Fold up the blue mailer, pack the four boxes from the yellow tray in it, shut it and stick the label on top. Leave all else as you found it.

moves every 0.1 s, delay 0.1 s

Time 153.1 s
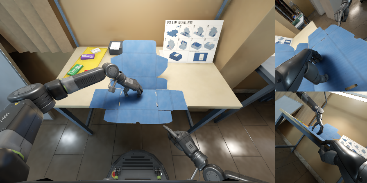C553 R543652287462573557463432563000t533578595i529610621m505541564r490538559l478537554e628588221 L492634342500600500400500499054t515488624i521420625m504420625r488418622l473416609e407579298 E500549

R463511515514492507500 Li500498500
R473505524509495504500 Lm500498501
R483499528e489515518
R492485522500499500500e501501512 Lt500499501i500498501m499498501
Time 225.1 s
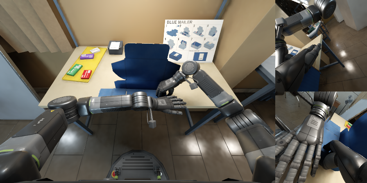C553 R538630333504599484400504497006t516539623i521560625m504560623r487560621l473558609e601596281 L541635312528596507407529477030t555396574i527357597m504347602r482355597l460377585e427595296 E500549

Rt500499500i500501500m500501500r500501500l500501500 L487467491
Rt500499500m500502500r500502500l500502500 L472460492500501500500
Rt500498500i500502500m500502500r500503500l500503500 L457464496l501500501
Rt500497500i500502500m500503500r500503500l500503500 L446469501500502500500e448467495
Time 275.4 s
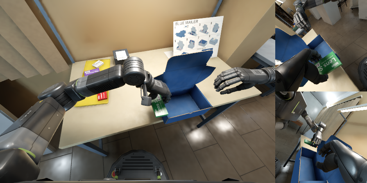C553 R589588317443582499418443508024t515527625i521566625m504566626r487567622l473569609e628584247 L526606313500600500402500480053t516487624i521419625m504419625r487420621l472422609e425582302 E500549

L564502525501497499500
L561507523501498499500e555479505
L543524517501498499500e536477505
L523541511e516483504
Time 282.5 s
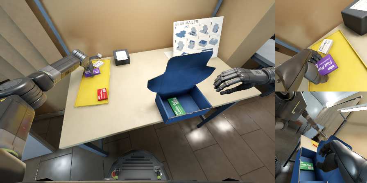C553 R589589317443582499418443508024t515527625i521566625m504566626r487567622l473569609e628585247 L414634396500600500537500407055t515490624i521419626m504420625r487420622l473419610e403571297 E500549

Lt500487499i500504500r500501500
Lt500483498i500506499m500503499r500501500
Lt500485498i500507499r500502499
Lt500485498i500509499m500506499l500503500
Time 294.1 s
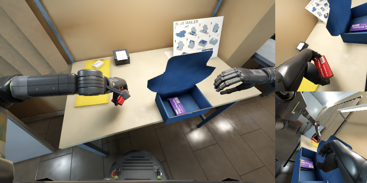C553 R589588317443582499418443508024t515527625i521566625m504566626r487567622l473569609e628585247 L482606319500600500458500409081t515500625i521403627m504406625r488406622l472405607e392561291 E500549

L562498472499525500500
L565499484499524499500
L567499496500523499500e555499523
L566500507500522499500e555496519
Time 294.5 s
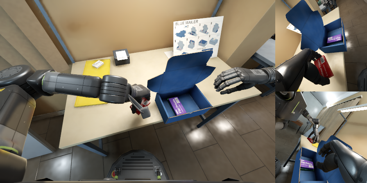C553 R589588317443582499418443508024t515527625i521566625m504566626r487567622l473569609e628584247 L510605308499600500427499432081t515500625i521403627m504406625r488406622l472405607e416562305 E500549

L566500516500521499500
L564501522500520499500
L565499524500519499500
L560505522501518499500
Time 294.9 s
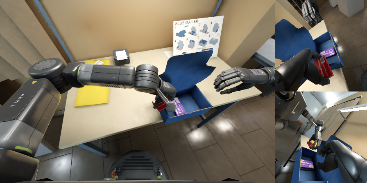C553 R589588317443582499418443508024t515527625i521566625m504566626r487567622l473569609e628584247 L536606314499600500410499456081t515500625i521403627m504406625r488406622l472405607e439561310 E500549

L553516520501516499500t498487500i500501500m501506500
L537531515501511499500
L518544508500505499500e520523493
L503546503e506523494
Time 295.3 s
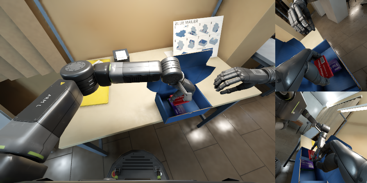C553 R588588317443582499418443508024t515527625i521566625m504566626r487567622l473569609e627584247 L555614321499600500403499475081t514501624i521404627m504406625r488406622l472405607e454567308 E500549

L497537501
L497522501
L498509500
hold
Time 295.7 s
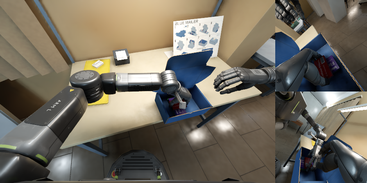C553 R588588317443582499418443508024t515527625i521566625m504566626r487567622l473569609e628584247 L556627321500600500403499475081t514501624i521404627m504406625r488406622l472405607e454572307 E500549

Lt500485501m500505500r500503500
hold
Lt501489501m500504500r500502500
L498500500t500496500m500501500r500501500
L498495500t500501500i500499500m500499500r500499500
L499476499t500501500i500498500m500498500r500498500l500499499
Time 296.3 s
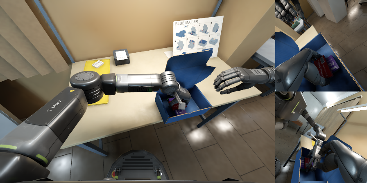C553 R589588317443582499418443508024t515527625i521566625m504566626r487567622l473569609e628584247 L556627322500600500403500475081t514501624i521404627m504406625r488406622l472405607e454573307 E500549

L497455497t500501500m500498500r500497500l500498499
L486447492t500501500m500497500r500497500l500497499
L472453487500498500500t501498501i500493498m500503500r500503500l500504501e473473507
L455470482500497500500i500492498m500506500r500505500l500505502
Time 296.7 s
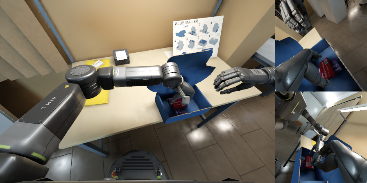C553 R588588317443582499418443508024t515527625i521566625m504566626r487567622l473569609e627584247 L552611320500600500403500474085t514504624i521404627m504403626r488403622l473404607e448563310 E500549

L443486479500496500500i500494498m500501500r500501500l500499500
L436496477500496500500t500493501i500501500r500499500
L435498477499496500500t500500499m500502500r500502500l500503501
L436498478499496501500t500495499i500507500r500505500e441497486
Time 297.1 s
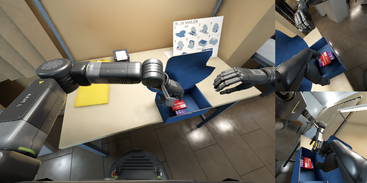C553 R588588317443582499418443508024t515527625i521566625m504566626r487567622l473569609e628585247 L534606313500600501405501470084t515501625i521398625m504406626r488405622l473406608e431562309 E500549

L434498481499495501500t500499499i500512500m500505500e439495481
L434498488500494501500t500495500i500511500m500505500r500505500
L432499494499493500500i500499500m500501500r500502500l499498499
L432498501499493500500t500490500i500499500m500503499r500502500l499499499
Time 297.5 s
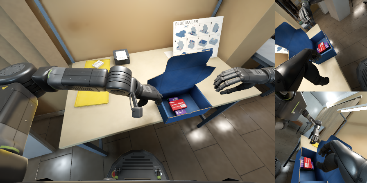C553 R589588317443582499418443508024t515527625i521566625m504566626r487567622l473569609e628585247 L509605306500600501407500463072t515497624i521409626m504411626r488411622l473412610e407561302 E500549

L432499505499492501500t500498500i500504500m500502500
L432499507500492501500t500496500i500504500e445490448
L433499508500492501500t500503500i500500499e449490443
L433499508500492500500t500502500i500502500e456489439
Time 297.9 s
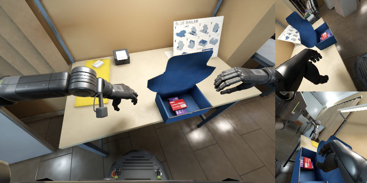C553 R589588317443582499418443508024t515527625i521566625m504566626r487567622l473569609e628584247 L483604307500600500411500453063t515491624i521412626m504414625r488412622l473415610e383559283 E500549

L433499508499491500500
L432499509500491500500
L433499509500492501500
L433499509500492501500
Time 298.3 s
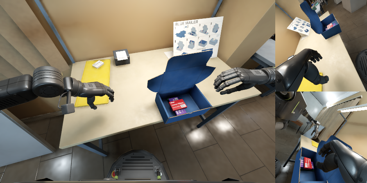C553 R589588317443582499418443508024t515527625i521566625m504566626r487567622l473569609e628585247 L456605310501600500418501443064t515493624i521413626m504414625r488412622l473415610e368555259 E500549

L438499508500492500500
L459499505
L483499502
L498500501
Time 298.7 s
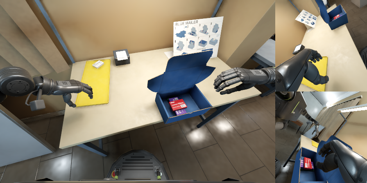C553 R589588317443582499418443508024t515527625i521566625m504566626r487567622l473569609e629585247 L433604313501600501424501435064t515493624i521413626m504414625r488413622l473415610e363552240 E500549

hold
hold
hold
hold
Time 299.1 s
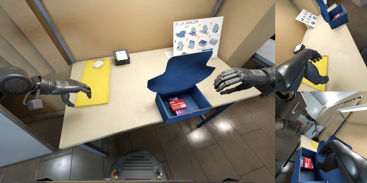C553 R589588317443582499418443508024t515527625i521566625m504566626r487567622l473569609e628585247 L432604313500600500424500436064t515493624i521413626m504414625r488413622l473415610e363552240 E500549

hold
L500500501
hold
L500500500
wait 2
B501499496
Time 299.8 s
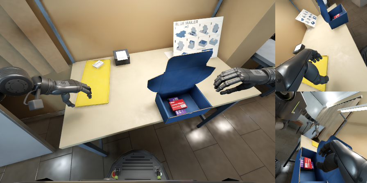C553 R589588317443582499418443508024t515527625i521566625m504566626r487567622l473569609e628585247 L432605313500600500423500436064t515493624i521413626m504414625r488413622l473415610e363552240 E500549

B502498486
B505496471
B507494456
B509492445
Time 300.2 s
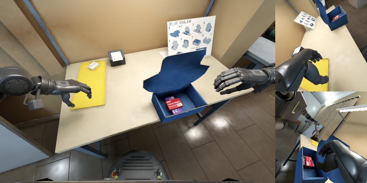C553 R589588317443582499418443508024t515527625i521566625m504566626r487567622l473569609e628585249 L433605314500600501424501436064t515493624i521413626m504414625r488413622l473415610e363552238 E500549

B510490436
B512489430
B512489428
B511490429
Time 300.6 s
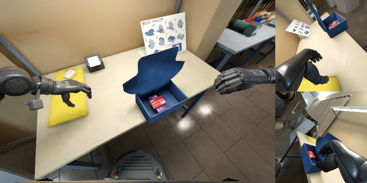C553 R589588317443582499418443508024t515527625i521566625m504566626r487567622l473569609e627585250 L433605313500600500423500436064t515493624i521413626m504414625r488413622l473415610e362552235 E500549

B510491435
L499499499500499500500 B509492443
B507493455
B505495469
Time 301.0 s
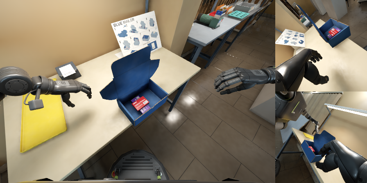C553 R589588317443582499418443508024t515527625i521566625m504566626r487567622l473569609e628585247 L432605313500600500424500435064t515493624i521413626m504414625r488413622l473415610e363552240 E500549

B503498484
hold
hold
hold
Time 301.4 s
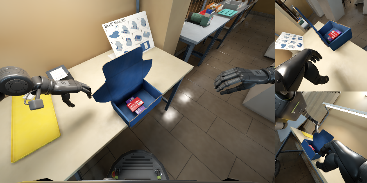C553 R589588317443582499418443508024t515527625i521566625m504566626r487567622l473569609e628585247 L432605313500600500424500435064t515493624i521413626m504414625r488413622l473415610e363552240 E500549

hold
hold
L481500505500488500500
L462500510500476500500
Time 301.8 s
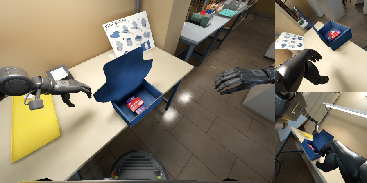C553 R589588317443582499418443508024t515527625i521566625m504566626r487567622l473569609e628585247 L430605314500600500427500431064t515493624i521413626m504414625r488413622l473415610e363552238 E500549

L453500512500469500500
L454500512500468500500
L456500512500468500500
L457500511500468500500
